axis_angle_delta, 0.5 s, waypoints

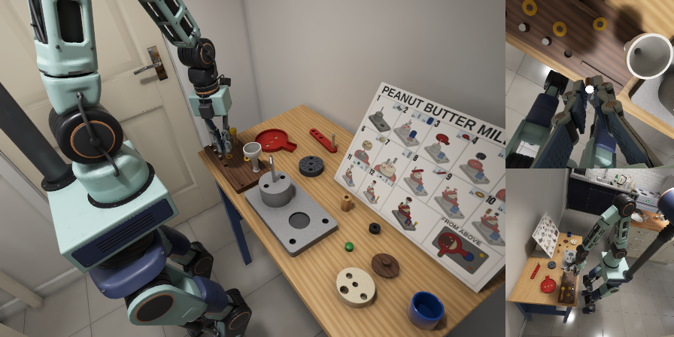R 323 68 136, 1 0 -100, 65 -76 1, 11. Base. Camera 50 -575 640, 36 65 -67, 79 -59 -16

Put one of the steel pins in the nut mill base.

position: -1.8 -16.3 2.2; rotation: -0.01 0.03 -1.00 25.8; gripper: 0.7
base: 0.0 0.0 0.0
